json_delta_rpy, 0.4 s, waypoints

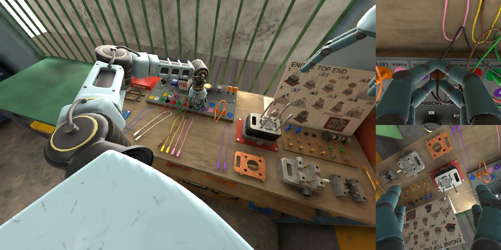R 549 -24 1227, 0 0 -100, 0 100 0, 112, tips 19 -66 131, 19 66 131, -19 66 131, -19 -66 131. L 521 360 881, 7 2 -100, -43 90 -1, 0, tips 19 5 131, 19 -8 131, -19 -11 131, -19 8 131. Base. Head 43 54. Camera 109 52 1400, 43 40 -81, 68 -74 0

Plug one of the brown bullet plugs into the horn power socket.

{"right": {"position": {"x": -0.9, "y": -0.7, "z": 1.1}}, "left": {"position": {"x": -0.5, "y": -0.3, "z": 2.5}, "thumb": {"thumb_x": 0.0, "thumb_y": -2.6, "thumb_z": -1.7}, "index": {"index_x": 0.0, "index_y": 6.0, "index_z": -2.9}, "middle": {"middle_x": 0.0, "middle_y": 7.3, "middle_z": -2.9}, "ring": {"ring_x": 0.0, "ring_y": -6.2, "ring_z": -2.8}}}
